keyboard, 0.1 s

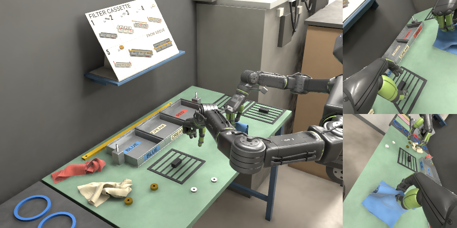R 259 824 1395, 0 100 0, -78 0 -62, 0, tips 15 43 122, 23 57 124, 7 56 124, -10 43 56, -22 42 51. L 66 771 1186, -3 100 8, 40 8 -91, 45, tips 15 -17 124, 24 -77 126, 6 -77 125, -10 -41 66, -22 -39 60. Base. Camera 915, -2 48 88, 100 5 0

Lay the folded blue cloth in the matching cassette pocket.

R> r9
